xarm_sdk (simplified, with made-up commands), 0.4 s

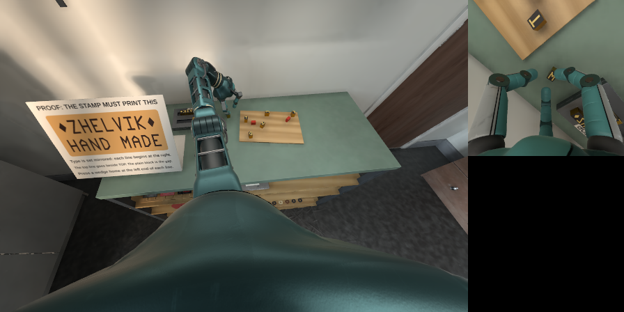R 688 -47 58, 5 -21 -98, -23 95 -21, 32, tips 0 -25 152, 21 12 152, -21 12 152. Base. Camera 97 -7 599, 50 -5 -86, -11 -99 0
arm.set_servo_cartesian([687.7, -47.4, 58.1, -167.7, 0.1, -166.4])
arm.set_gripper_position(185)
arm.move_thumb(0.0, -24.7, 152.1)
arm.move_index(21.2, 12.2, 152.5)
arm.move_middle(-20.8, 12.0, 152.1)
base.move(0.0, 0.0, 0.0)

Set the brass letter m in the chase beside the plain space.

arm.set_servo_cartesian([687.8, -48.2, 51.5, -167.8, 0.0, -166.2])
arm.move_thumb(0.0, -24.0, 152.1)
arm.move_index(21.7, 12.8, 151.7)
arm.move_middle(-20.1, 12.0, 152.2)
